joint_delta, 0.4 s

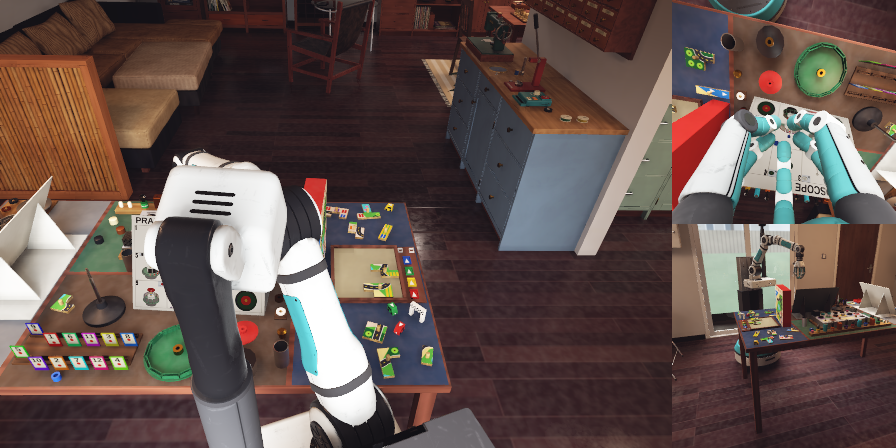R joints -16 27 81 0 72 -11, 627 167 1117, 0 0 -100, 89 46 0, 23, tips 0 -20 147, 19 -6 147, 12 15 146, -11 15 146, -18 -6 146. Torso joints 689. Base. Camera -306 182 1880, 74 -29 -60, -35 -94 2

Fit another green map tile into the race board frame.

R500499501500500500499i500500500m500500500r500500500l500500500 B557610443
